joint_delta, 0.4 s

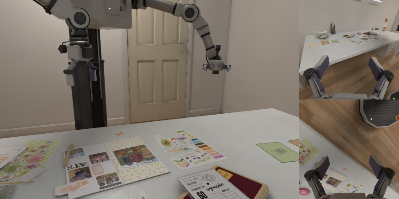R joints 134 83 136 56 56 -119, 274 -423 147, -1 0 -100, 2 100 0, 96. L joints 79 7 55 95 -85 24, 637 111 159, 24 -97 -7, -97 -24 0, 96. Torso joints 786. Camera 851 -975 291, -46 85 -26, 88 48 0

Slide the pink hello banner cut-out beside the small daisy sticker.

R457394472498482688500 L499500498500500501500
